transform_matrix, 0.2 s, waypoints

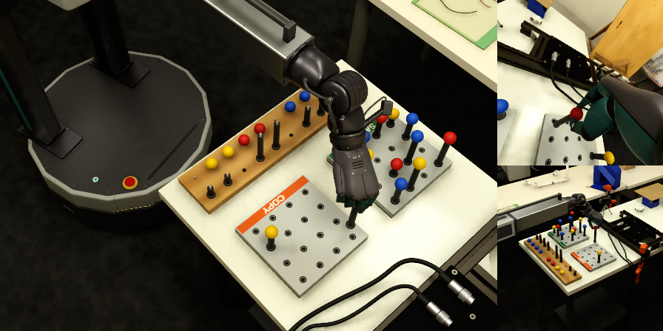R 916 -184 160, -1 0 -100, 77 -64 -1, 4, tips 15 30 122, 15 66 123, 7 33 70, -7 29 64, -17 31 57. Base. Camera 1087 -784 1239, -31 43 -85, 82 57 -1
matrix: 0.642 0.767 -0.009 0.916 0.767 -0.642 0.000 -0.184 -0.006 -0.007 -1.000 0.160; gripper: 0.004; thumb: 0.015 0.030 0.122; index: 0.015 0.066 0.123; middle: 0.007 0.033 0.070; ring: -0.007 0.029 0.064; little: -0.017 0.031 0.057
base: 0.000 0.000 0.000

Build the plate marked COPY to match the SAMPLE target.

matrix: 0.642 0.767 -0.001 0.929 0.767 -0.642 -0.002 -0.192 -0.002 0.001 -1.000 0.152; gripper: 0.000; thumb: 0.015 0.040 0.119; index: 0.017 0.055 0.121; ring: -0.008 0.029 0.063; little: -0.016 0.031 0.057
